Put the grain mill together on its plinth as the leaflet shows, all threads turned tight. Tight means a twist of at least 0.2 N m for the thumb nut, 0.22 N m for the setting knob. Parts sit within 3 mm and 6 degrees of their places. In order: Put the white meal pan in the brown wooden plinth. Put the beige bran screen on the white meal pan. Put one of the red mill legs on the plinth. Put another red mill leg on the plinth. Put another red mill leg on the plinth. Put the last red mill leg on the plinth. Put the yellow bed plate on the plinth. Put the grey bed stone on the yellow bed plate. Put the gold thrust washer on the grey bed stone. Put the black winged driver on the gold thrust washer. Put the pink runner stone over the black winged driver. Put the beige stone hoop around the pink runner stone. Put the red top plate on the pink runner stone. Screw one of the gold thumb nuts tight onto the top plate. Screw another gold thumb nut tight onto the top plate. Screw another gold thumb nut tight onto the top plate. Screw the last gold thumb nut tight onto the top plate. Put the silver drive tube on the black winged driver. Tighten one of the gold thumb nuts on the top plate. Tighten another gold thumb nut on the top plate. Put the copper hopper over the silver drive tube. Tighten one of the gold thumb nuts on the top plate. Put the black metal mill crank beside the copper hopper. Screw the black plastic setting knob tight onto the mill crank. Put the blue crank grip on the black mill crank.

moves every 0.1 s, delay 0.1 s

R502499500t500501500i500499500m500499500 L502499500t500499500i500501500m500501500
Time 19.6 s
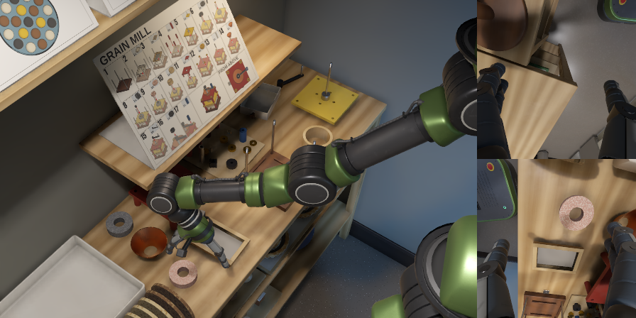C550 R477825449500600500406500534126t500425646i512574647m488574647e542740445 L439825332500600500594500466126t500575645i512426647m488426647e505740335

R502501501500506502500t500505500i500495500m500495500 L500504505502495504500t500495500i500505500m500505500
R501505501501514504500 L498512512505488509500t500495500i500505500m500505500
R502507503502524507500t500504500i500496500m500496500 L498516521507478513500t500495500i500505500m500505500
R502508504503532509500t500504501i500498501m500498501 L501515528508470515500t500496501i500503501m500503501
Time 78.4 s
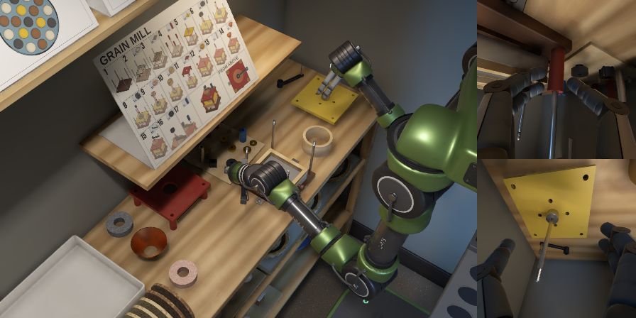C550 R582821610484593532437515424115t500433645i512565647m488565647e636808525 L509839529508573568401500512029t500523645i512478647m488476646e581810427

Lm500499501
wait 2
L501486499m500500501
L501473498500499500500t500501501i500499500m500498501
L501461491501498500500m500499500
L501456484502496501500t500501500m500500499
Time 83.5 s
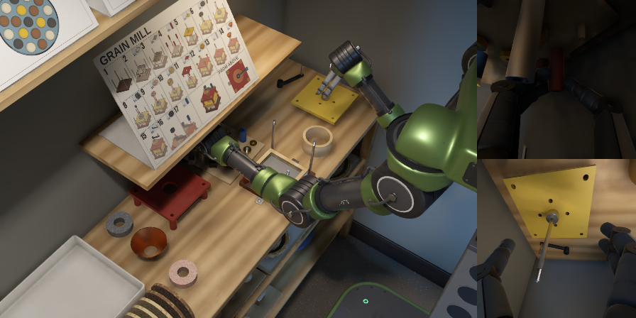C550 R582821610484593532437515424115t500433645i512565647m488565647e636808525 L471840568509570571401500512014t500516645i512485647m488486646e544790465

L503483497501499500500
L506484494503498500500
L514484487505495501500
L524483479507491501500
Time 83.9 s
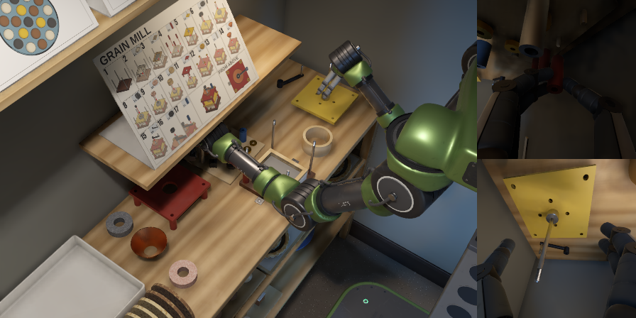C550 R582821610484593532437515424115t500433645i512565647m488565647e636808525 L472834567507569572401500510011t500515644i512487646m488486646e545791463

L533477472508488501500
L540470468507486501500i500504499m500506498
L543463469505486501500
L544459471503487500500
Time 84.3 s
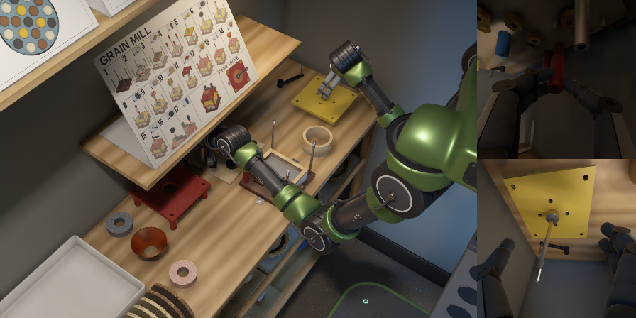C550 R582821610484593532437515424115t500433645i512565647m488565647e636808525 L483826558496563578400498497011t500515644i512487646m488486646e558801453

L545458476501489500500
L547458481499490500500
L549459486498492500500
L552460492497493499500
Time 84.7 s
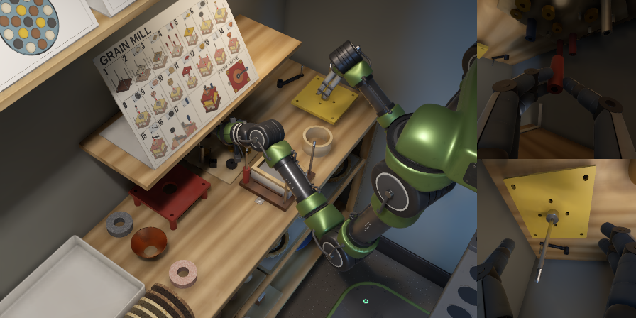C550 R582821610484593532437515424115t500433645i512565647m488565647e636808525 L497812550485562577401498483011t500515644i512487646m488486646e569806444

L554462498496496499500
L555463504495499498500
L554469511493504498500
L553477518492510497500
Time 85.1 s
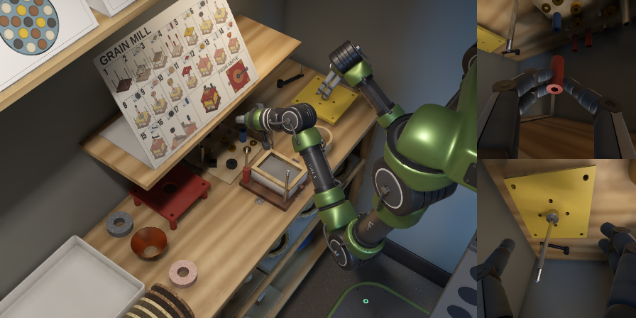C550 R582821610484593532437515424115t500433645i512565647m488565647e636808525 L515800550482565573402498478011t500515644i512487646m488486646e574807444

L545491520491513497500
L530504517493513497500
L516510510495509498500
L506508504
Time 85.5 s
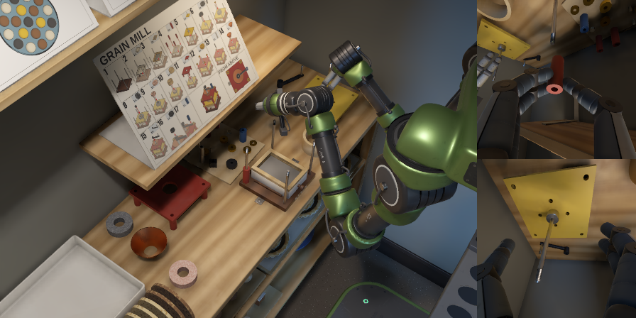C550 R582821610484593532437515424115t500433645i512565647m488565647e636808525 L529798556493572569400499491011t500515644i512487646m488486646e574805451

hold
L501501499
hold
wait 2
L500499499499500500500
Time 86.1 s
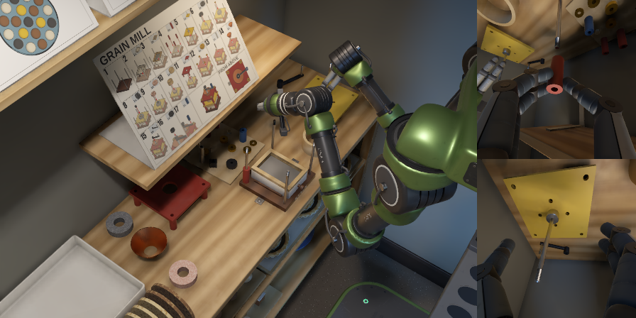C550 R582821610484593532437515424115t500433645i512565647m488565647e636808525 L530799557496573568400500494011t500515644i512487646m488486646e574805452

L500499500493501499500
L500499501485501497500
L500498502480500496500
L500498502477500496500
